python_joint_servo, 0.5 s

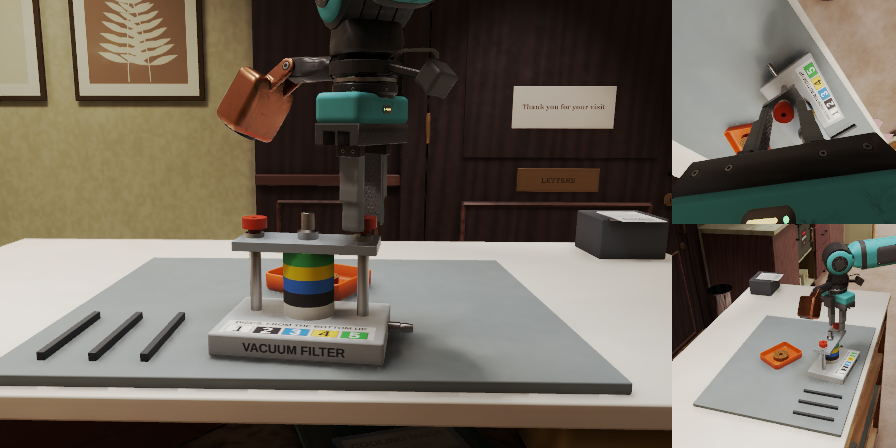R joints 7 4 91 0 85 -38, 693 -76 144, 0 0 -100, -52 86 -1, 34. Base. Camera 219 211 231, 87 -47 -17, -47 -88 0
arm.servo_j([0.118, 0.062, 1.583, -0.004, 1.488, -0.659])
arm.gripper.move(0.034)
base.move(0.000, 0.000, 0.000)

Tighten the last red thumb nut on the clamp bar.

arm.servo_j([0.120, 0.065, 1.581, 0.002, 1.493, -1.965])
